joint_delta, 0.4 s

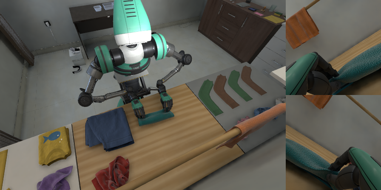R joints 41 46 -90 133 -46 -86 96, 412 -57 840, 66 7 -75, 75 -3 66, 3, tips 17 38 125, 21 57 128, 6 55 128, -13 49 123, -28 49 109. L joints 26 62 -70 135 -47 -64 99, 434 123 839, 65 -13 -75, -75 3 -66, 5, tips 16 -32 125, 22 -52 126, 1 -53 128, -13 -49 123, -28 -49 109. Torso joints 228. Base. Camera 853 -260 1738, -55 25 -80, 40 92 1

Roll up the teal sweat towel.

R501499502497503502501497t504536481i498474489m499484492r500498499l500500500 L501498501496503502500495t503462482i497523489m504516491r500501499 B410479501
